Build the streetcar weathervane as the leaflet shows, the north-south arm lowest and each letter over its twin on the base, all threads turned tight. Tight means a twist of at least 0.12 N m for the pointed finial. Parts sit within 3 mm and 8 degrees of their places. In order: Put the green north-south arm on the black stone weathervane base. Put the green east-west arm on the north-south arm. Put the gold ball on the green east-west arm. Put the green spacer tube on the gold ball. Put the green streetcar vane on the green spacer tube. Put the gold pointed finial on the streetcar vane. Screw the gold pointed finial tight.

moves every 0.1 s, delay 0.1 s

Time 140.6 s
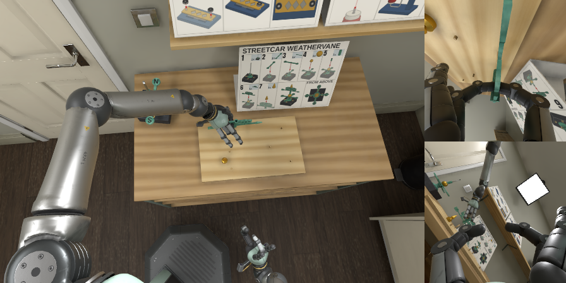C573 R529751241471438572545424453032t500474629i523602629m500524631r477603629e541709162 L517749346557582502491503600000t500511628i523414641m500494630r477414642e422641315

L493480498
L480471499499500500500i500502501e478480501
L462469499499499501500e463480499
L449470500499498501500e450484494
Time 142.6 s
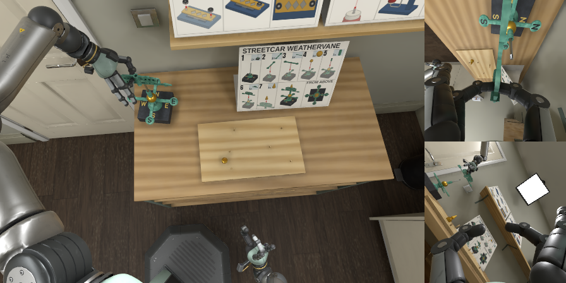C573 R529751241471438573545424453032t500474629i523602629m500524631r477603629e541709163 L428695367554583491510504599000t500511628i523418644m500494630r477414642e371623299

hold
hold
hold
L499498498
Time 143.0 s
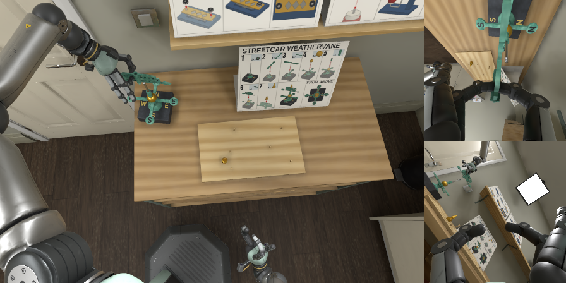C573 R529751241471438572545424453032t500474629i523602629m500524631r477603629e541709163 L428696369554584491511504599000t500511628i523418644m500494630r477414642e375622302

L500500502500501499500
L501503507499501497500t500487492i500501500m500523481
L501507509499501496500e518497510
L500511509499501496500
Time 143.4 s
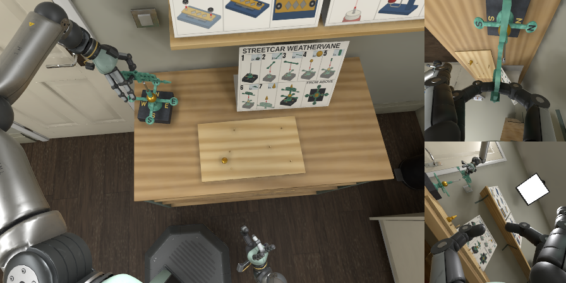C573 R529751241471438573545424453032t500474629i523602629m500524631r477603629e541709163 L428698372556582489512504599000t500511628i523418644m500494630r477414642e378622304

L500509506i500503501
L499508501500500499500
L499504499
hold
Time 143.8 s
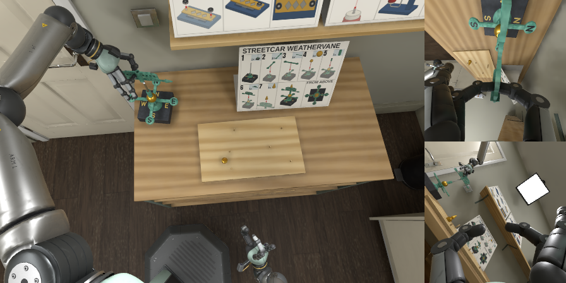C573 R529751241471438573545424453032t500474629i523602629m500524631r477603629e541709162 L428702375558580488513505599000t500511628i523421644m500494630r477414642e383623307

hold
hold
L502498498
L503498498
hold
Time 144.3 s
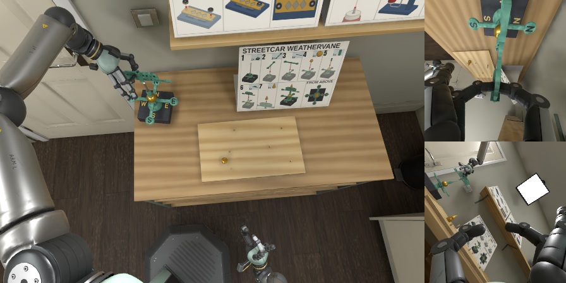C573 R529751241471438573545424453032t500474629i523602629m500524631r477603629e541709162 L428702375558580488513505599000t500511628i523421645m500494630r477414642e383623307

hold
hold
L500499498t500486490i500501501m500522482
L500501498
L500503498
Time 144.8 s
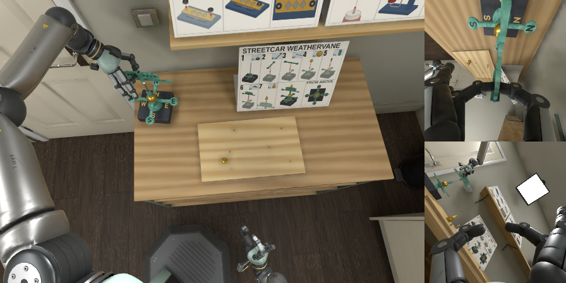C573 R529751241471438572545424453032t500474629i523602629m500524631r477603629e541709162 L429703375558580488513505599000t500511628i523421645m500494630r477414642e383623307

L501503498
L500503498
L500503498
L500503498
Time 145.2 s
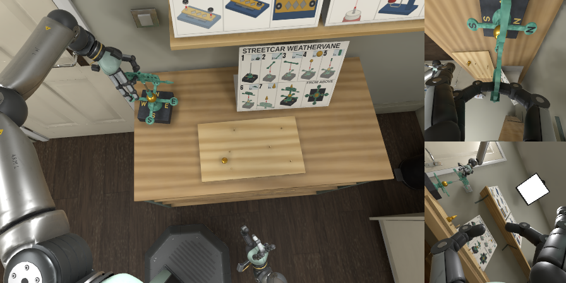C573 R529751241471438572545424453032t500474629i523602629m500524631r477603629e541709162 L429705375558580488513504599000t500511628i523422646m500494630r477414642e383624307

L500503498
L500502498
hold
hold
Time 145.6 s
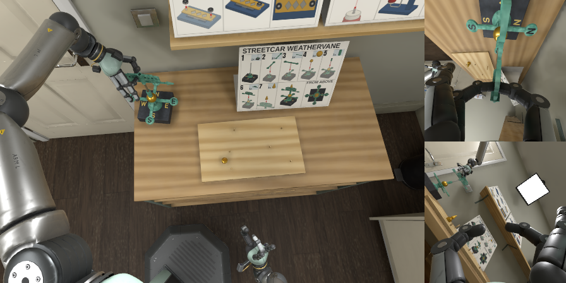C573 R529751241471438572545424453032t500474629i523602629m500524631r477603629e541709162 L429706375558580488513505599000t500511628i523422646m500494630r477414642e383625307

hold
L500501498
L500505498
L500511498
L500517498
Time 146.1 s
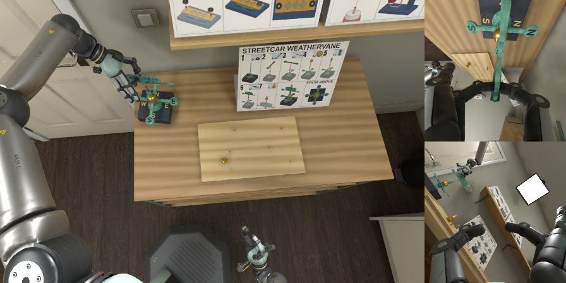C573 R529751241471438572545424453032t500474629i523602629m500524631r477603629e541709162 L429708375558580488513505599000t500511628i523422646m500494630r477413642e384625307

L500521498
L500522498
L500519498
L499513498
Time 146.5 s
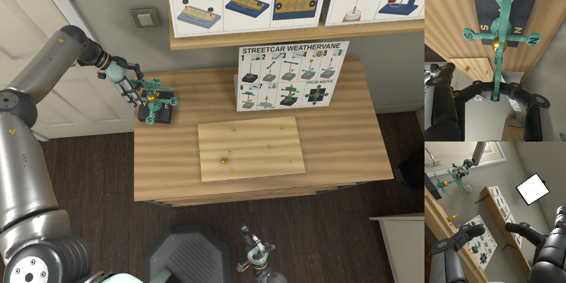C573 R529751241471438573545424453032t500474629i523602629m500524631r477603629e541709162 L429719375558580488514505599000t500511628i523422646m500494630r477413642e385629308

L499507498
hold
hold
hold
Lt500493495m500512492r500499499
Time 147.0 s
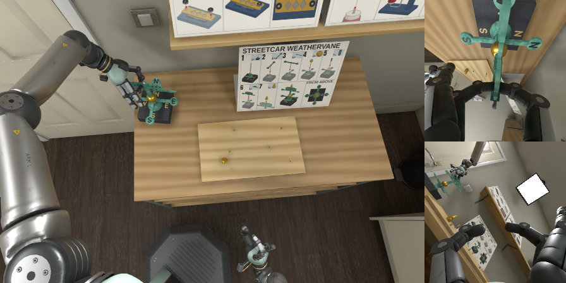C573 R529751241471438572545424453032t500474629i523602629m500524631r477603629e541709162 L429722375558580488513504599000t500511628i523422646m500494630r477413642e386631308

L500498498t500501500m500501500r500499500
Lm500499500
L499498498t500501500r500499499
L495495499t500501499m500499499
L490489500i500498499m500499499
